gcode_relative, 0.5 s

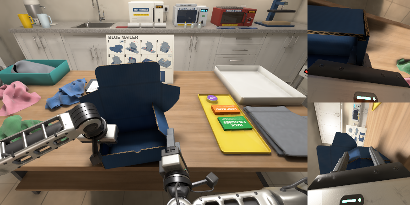R 441 -65 891, 100 -5 0, -2 -36 -93, 62. L 475 174 826, 36 2 -93, -1 100 2, 13. Base. Camera 127 0 1270, 80 0 -59, 0 -100 0

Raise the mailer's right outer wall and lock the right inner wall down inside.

T1 G91 G1 X13.1 Y12.9 Z-7.5 A-30.3 B2.3 C0.1 S51.4
T2 G91 G1 X12.2 Y0.0 Z-0.1 A0.0 B0.0 C0.0 S0.0
